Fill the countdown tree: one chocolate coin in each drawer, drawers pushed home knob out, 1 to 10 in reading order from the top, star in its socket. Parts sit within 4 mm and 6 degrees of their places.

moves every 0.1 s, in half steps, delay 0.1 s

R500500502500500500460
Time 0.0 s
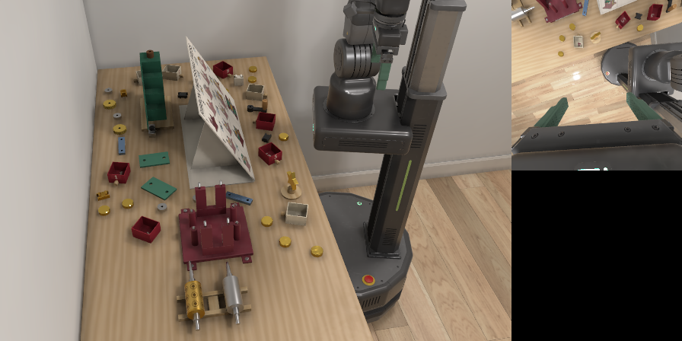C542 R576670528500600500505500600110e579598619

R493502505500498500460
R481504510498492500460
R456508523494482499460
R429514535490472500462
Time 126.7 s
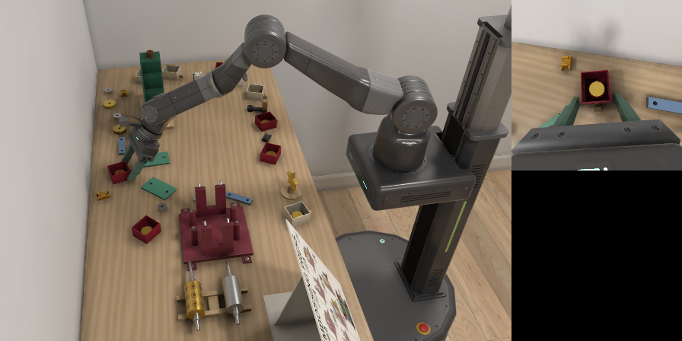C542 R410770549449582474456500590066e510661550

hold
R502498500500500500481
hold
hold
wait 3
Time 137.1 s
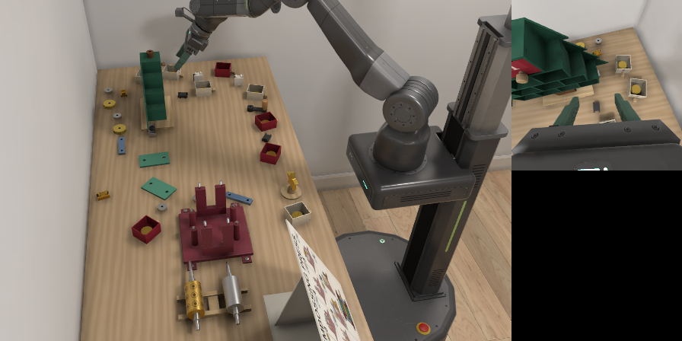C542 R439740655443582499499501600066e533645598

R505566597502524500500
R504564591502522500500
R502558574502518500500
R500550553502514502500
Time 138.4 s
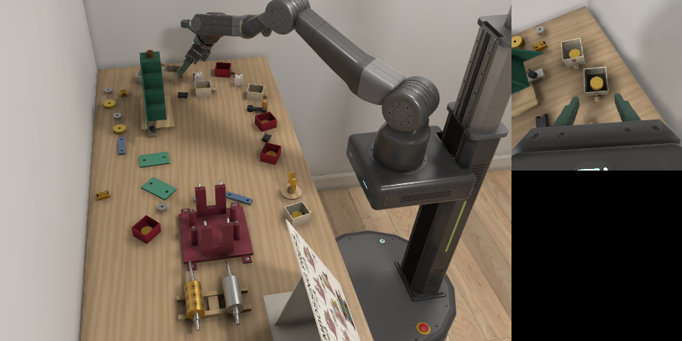C542 R438763682444582512520500598066e527673613

R483526504
R483524502
R489516502
R494508501
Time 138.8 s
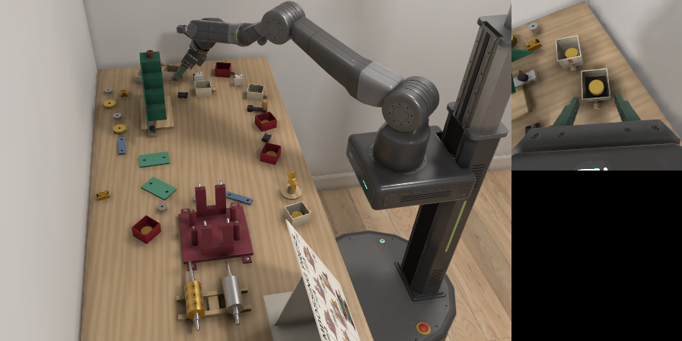C542 R434769683444582511520500598066e525682614

hold
hold
R502496498500500500480
hold
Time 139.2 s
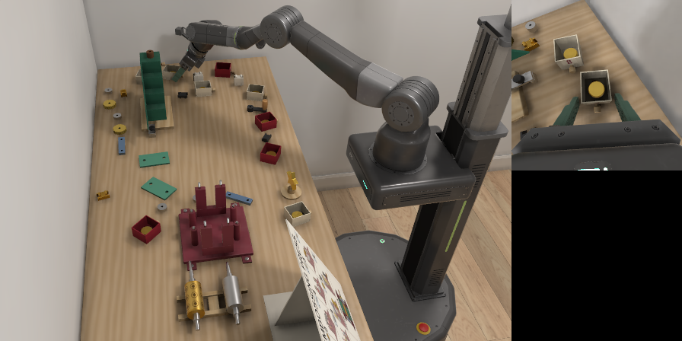C542 R433770684444582512520500598066e524684614

R502498498
hold
hold
hold
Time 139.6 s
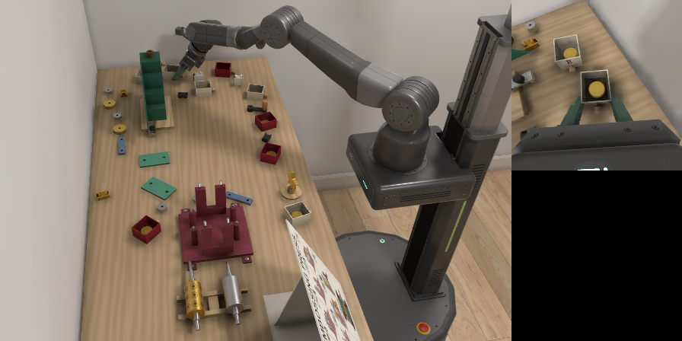C542 R433770684444582511520500598049e524684614

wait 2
R502490498
R505476497500498500500
R509450496502492500500
R514428493502486502500
R520412486500478502500
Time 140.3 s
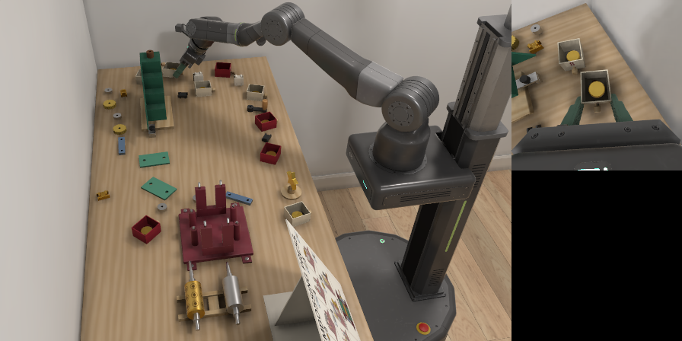C542 R433765683443582510518500598049e525680613

R524408477500474502500
R522416466500478502500
R518428457500484502500
R512438454500488502500
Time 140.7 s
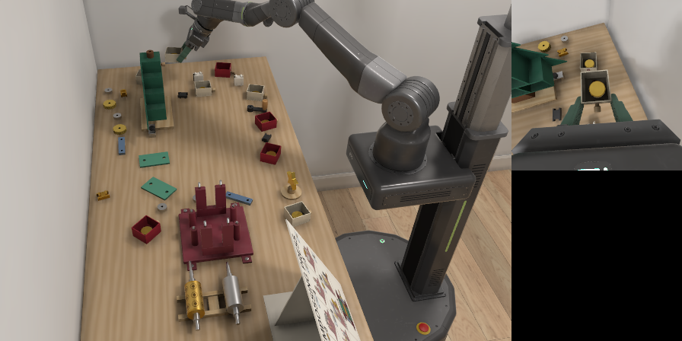C542 R437747679441581501502500600049e530665613

R510444453500490500500
R511454451500492500500
R511460449500494502500
R513466450
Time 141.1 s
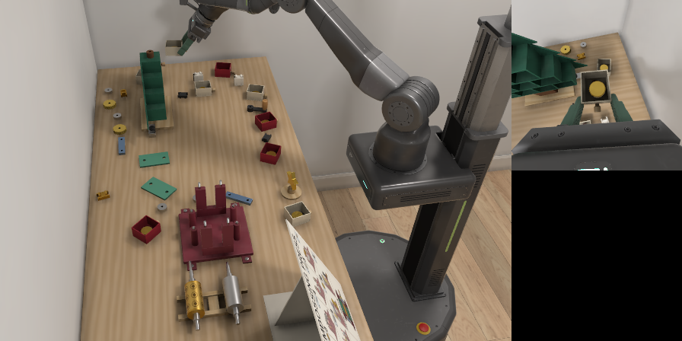C542 R440735669440580497494499600049e534652607

R515472450
R515480450500498500500
R516486448
R516490448
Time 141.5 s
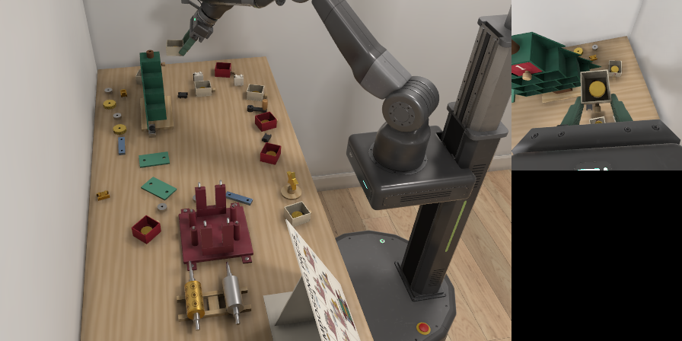C542 R442730658440580496492500600049e537642601

R516494446500500502500
R517500442500498502500
R517502440
R516506436500496502500
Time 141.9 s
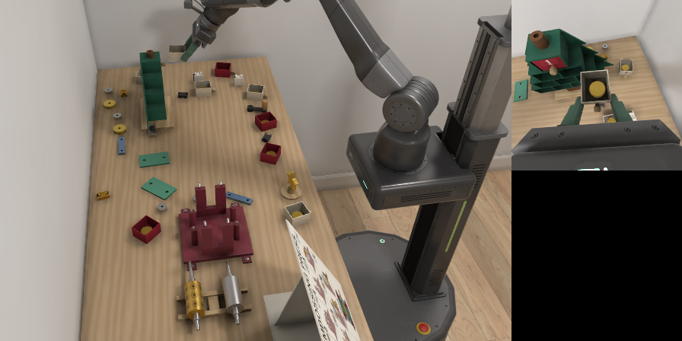C542 R445729647439579495492500600049e540635594

R516512430
R514516427498496502500
R510516426500496502500
R497516438499498504500
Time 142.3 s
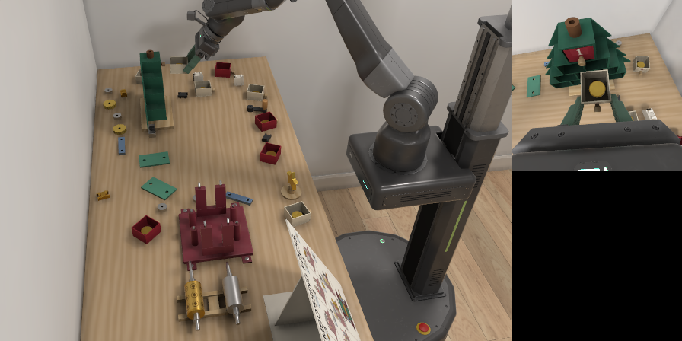C542 R448732632438578493489500599049e542629588

R486512450498500508500
R484508470498502508500
R487500487499504506500
R495498497
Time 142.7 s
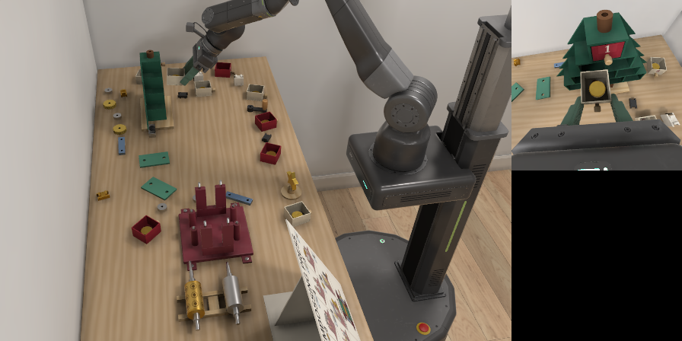C542 R446735621435576493489500599049e541628584

hold
hold
R498498498
R494500499502500498500
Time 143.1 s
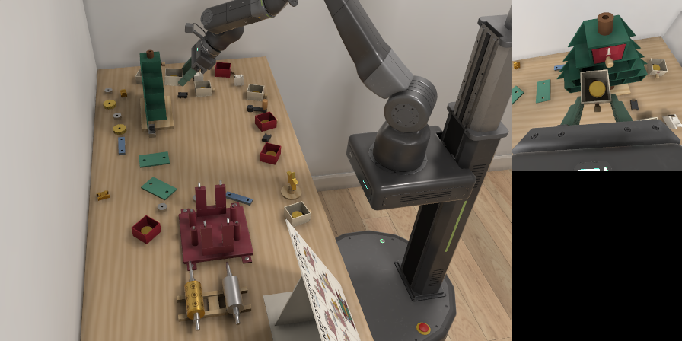C542 R445735621434575493491501600049e541629583

R493500496
R493500494
R495500493
R495500495
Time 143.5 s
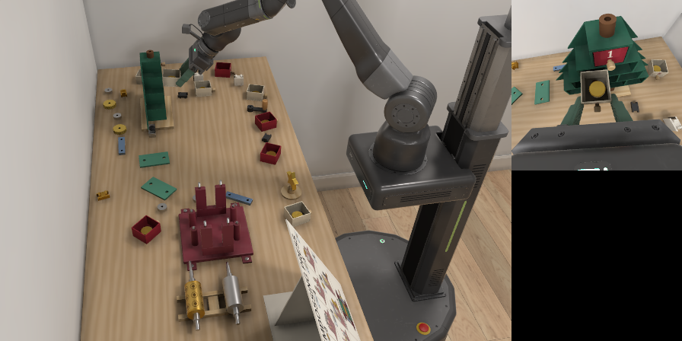C542 R443736621435576494491500600049e539629583

R493496496500498498500
R490494498501496494500
R484494498500494492500
R478492499500492490500
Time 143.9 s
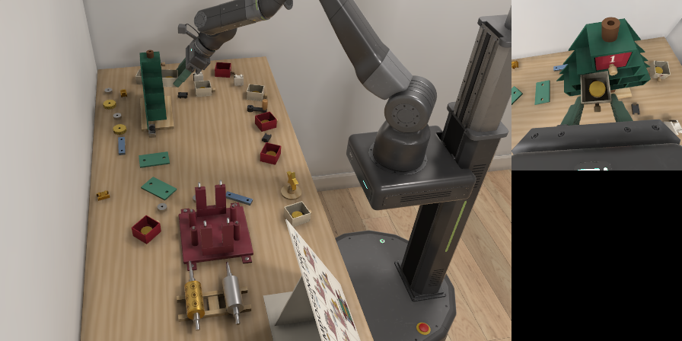C542 R441735620437577493488500599049e538631582

R476494499502490490500
R476494497502492492500
R480494496501496496500
R486496497
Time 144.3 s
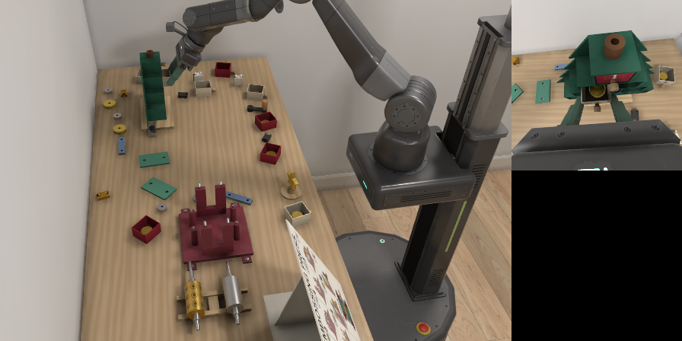C542 R435735620443582490482500598049e534635582

hold
hold
hold
R502498498500500500511
hold
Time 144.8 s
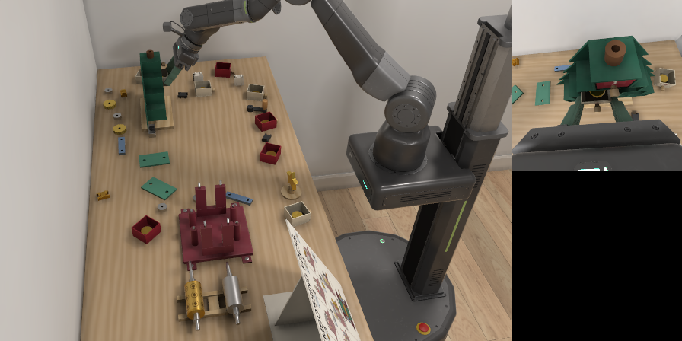C542 R434734620443582490482500598049e533636582

hold
hold
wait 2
R512498501
R530502503
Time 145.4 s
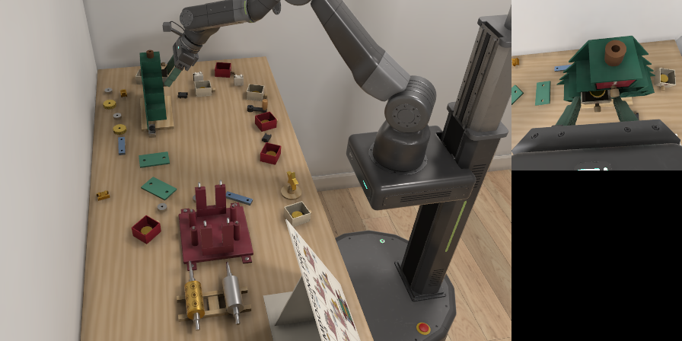C542 R434734620443582490482500598060e533636582

R536504506
R527502508
R513504513
R502504521
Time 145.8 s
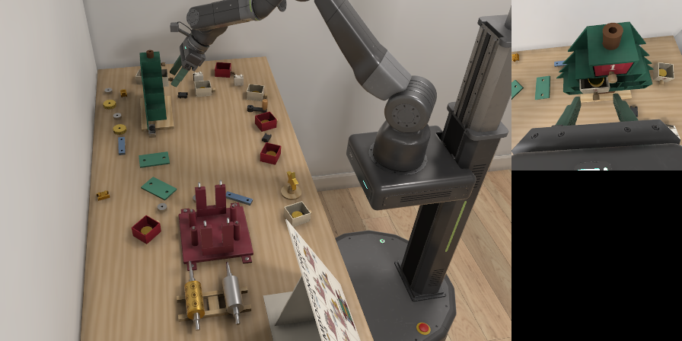C542 R439735621443582490482500598060e536633583

R491502521
R483498511
R479496502
R474498496
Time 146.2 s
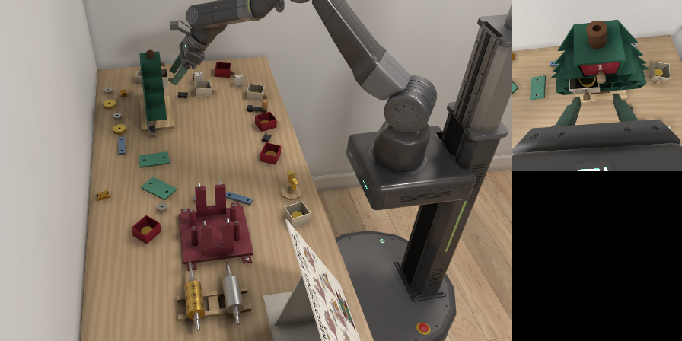C542 R437736625443582490482500598060e534636586

R475500494
R479498493
R487496495502500500500
hold
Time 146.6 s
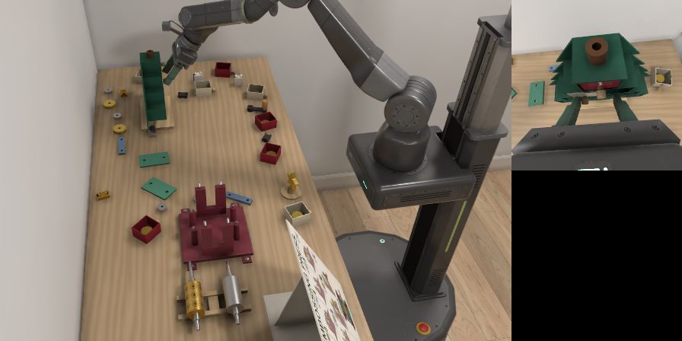C542 R432736625443582490482500598060e531639585

hold
hold
R506496499
R518494502
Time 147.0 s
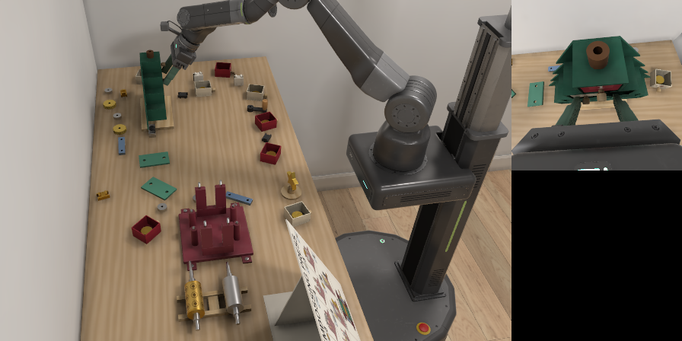C542 R431736625444582490482500598060e531640585

R544496504500498500500
R569498505498496502506
R592504502498496502500
R609514497500492500500
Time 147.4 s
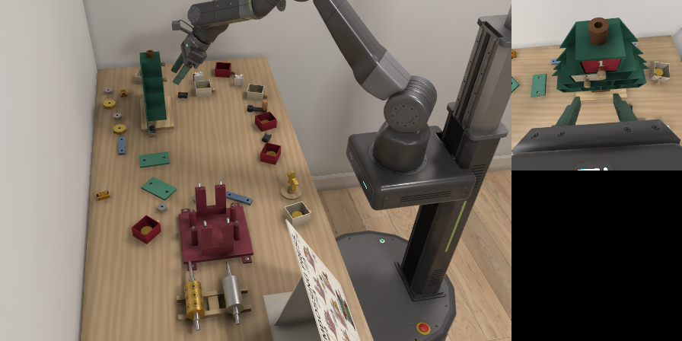C542 R442736626443581488480500598060e535635586

R618522493500490500500
R625524493500490500500
R625526491500490498500
R625526491500488498500
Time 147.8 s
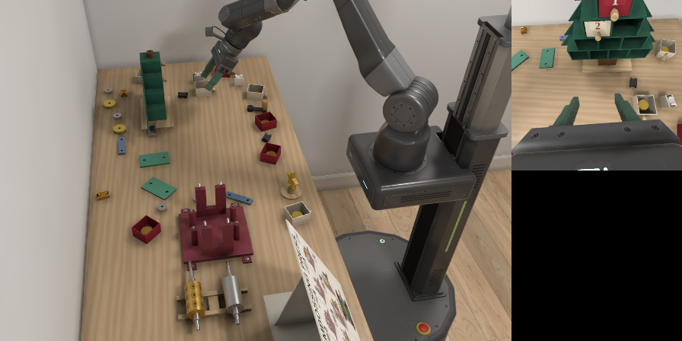C542 R468741625444581485474500596066e547626588

R625526491498488500500
R625526491498488500500
R625526491500488498500
R623528488500488498500
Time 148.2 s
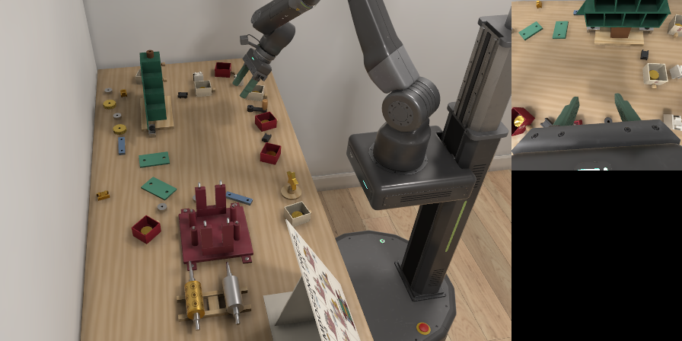C542 R495747623445581480466500594066e557621593

R618532483500490500500
R609538479500490500500
R583544475500492498500
R555546475498494498500
